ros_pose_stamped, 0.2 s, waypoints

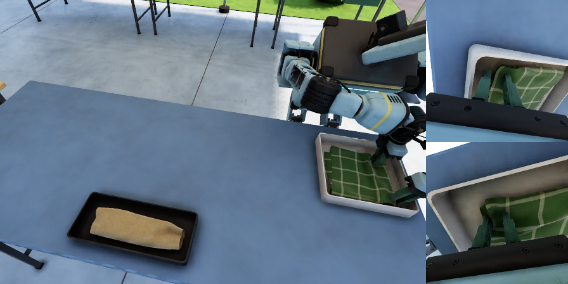R 402 97 28, 0 0 -100, 100 -4 0, 22. L 566 117 27, -1 -38 -93, -2 -92 38, 22. Base. Camera 1044 -455 750, -64 -8 -76, -16 99 3
right_pose: {position: {x: 0.4018, y: 0.0973, z: 0.0275}, orientation: {x: -0.720, y: -0.694, z: -0.001, w: 0.001}}
right_gripper: {position: 0.0217}
left_pose: {position: {x: 0.5660, y: 0.1168, z: 0.0270}, orientation: {x: 0.981, y: -0.011, z: -0.001, w: 0.193}}
left_gripper: {position: 0.0222}
base: {forward: 0.0000, left: 0.0000, turn_left: 0.000}

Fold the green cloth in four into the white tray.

right_pose: {position: {x: 0.4011, y: 0.0953, z: 0.0711}, orientation: {x: -0.721, y: -0.693, z: -0.001, w: 0.001}}
left_pose: {position: {x: 0.5660, y: 0.1240, z: 0.0544}, orientation: {x: 0.981, y: -0.010, z: -0.004, w: 0.195}}
base: {forward: 0.0004, left: -0.0001, turn_left: 0.000}
